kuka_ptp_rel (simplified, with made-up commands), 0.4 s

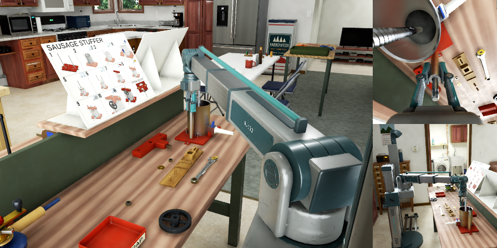R joints 49 96 184 182 0 -96 -108, 592 -617 163, 0 0 -100, -86 51 0, 21. Torso joints 637. Base. Camera 48 573 603, 40 -84 -37, -90 -43 0

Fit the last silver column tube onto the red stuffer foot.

PTP_REL {A1 0.00, A2 -0.10, A3 0.0, A4 0.1, A5 0.01, A6 0.13, A7 -0.01}
GRIP(35.7)
